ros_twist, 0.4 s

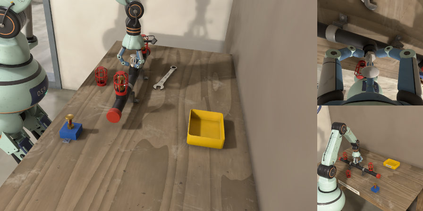R 438 136 917, 0 0 -100, -20 -98 0, 31, tips 0 -23 132, 20 12 133, -20 12 133. Base. Camera 697 -986 1471, -10 83 -55, 99 16 7

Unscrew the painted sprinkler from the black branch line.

twist: {linear: {x: 0.000, y: 0.000, z: 0.000}, angular: {x: 0.00, y: 0.00, z: 0.08}}
gripper: {position: 0.021}
thumb: {thumb_x: 0.000, thumb_y: 0.010, thumb_z: 0.003}
index: {index_x: -0.010, index_y: -0.009, index_z: 0.000}
middle: {middle_x: 0.010, middle_y: -0.008, middle_z: 0.000}
cmd_vel: {linear: {x: 0.000, y: 0.000}, angular: {z: 0.000}}
